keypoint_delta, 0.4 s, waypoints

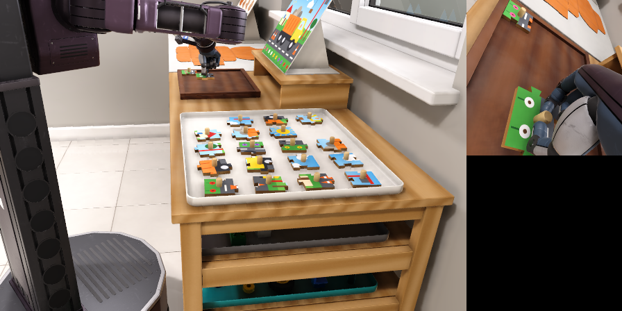R -87 354 1378, -1 100 -1, 18 1 98, 2, tips 15 27 90, 16 48 92, 6 37 55, -8 35 49, -18 35 44. Base. Camera 1161, 1 43 90, 100 -2 0

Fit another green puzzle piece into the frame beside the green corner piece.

R450500614501501506499500497t500504498i501496498m500500500r500500500l500500500 B500500500
